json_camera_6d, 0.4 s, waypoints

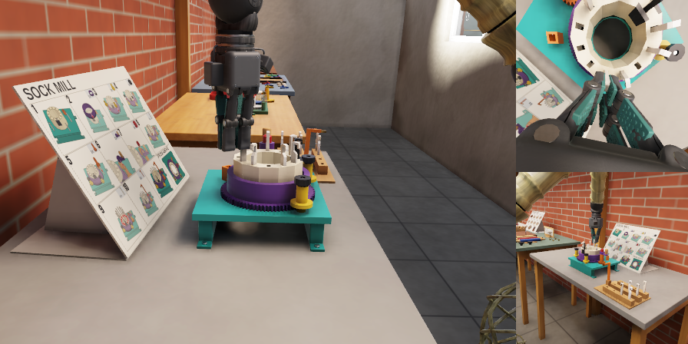R -41 -56 761, -3 95 30, 50 27 -82, 5. Base. Camera 346, 3 -95 -30
{"arm": {"position": [-0.041, -0.056, 0.761], "rotation": [0.867, -0.129, 0.481, 0.497, 0.275, -0.823], "gripper": 0.005}, "base": [0.000, 0.000, 0.000]}

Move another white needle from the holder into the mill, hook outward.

{"arm": {"position": [-0.042, -0.043, 0.766], "rotation": [0.868, -0.127, 0.481, 0.496, 0.274, -0.824], "gripper": 0.000}, "base": [0.000, 0.000, 0.000]}
